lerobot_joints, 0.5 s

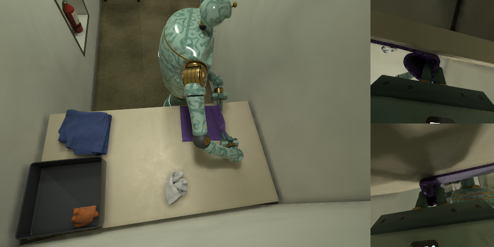R joints 28 55 -52 67 155 -98 88, 336 -313 22, -23 83 -51, -96 -26 1, 17. L joints -8 -2 -33 96 68 -52 120, 295 -125 27, 25 -89 -37, 96 27 0, 6. Torso joints 385. Base. Camera 20 -831 1186, 3 43 -90, 99 14 10
{"right_j1.pos": 28.1, "right_j2.pos": 55.1, "right_j3.pos": -52.0, "right_j4.pos": 66.7, "right_j5.pos": 155.3, "right_j6.pos": -97.9, "right_j7.pos": 88.0, "right_grip.pos": 15, "left_j1.pos": -8.1, "left_j2.pos": -1.6, "left_j3.pos": -32.6, "left_j4.pos": 95.7, "left_j5.pos": 68.0, "left_j6.pos": -51.6, "left_j7.pos": 120.5, "left_grip.pos": 5, "t1.pos": 384.6, "forward.pos": 0.0, "left.pos": 0.0, "turn_left.pos": 0.0}

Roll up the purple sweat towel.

{"right_j1.pos": 26.0, "right_j2.pos": 55.6, "right_j3.pos": -48.5, "right_j4.pos": 67.1, "right_j5.pos": 159.4, "right_j6.pos": -103.0, "right_j7.pos": 76.9, "right_grip.pos": 9, "left_j1.pos": -8.4, "left_j2.pos": 0.8, "left_j3.pos": -35.6, "left_j4.pos": 99.0, "left_j5.pos": 67.5, "left_j6.pos": -48.7, "left_j7.pos": 108.7, "left_grip.pos": 3, "t1.pos": 384.6, "forward.pos": 0.0, "left.pos": 0.0, "turn_left.pos": 0.0}
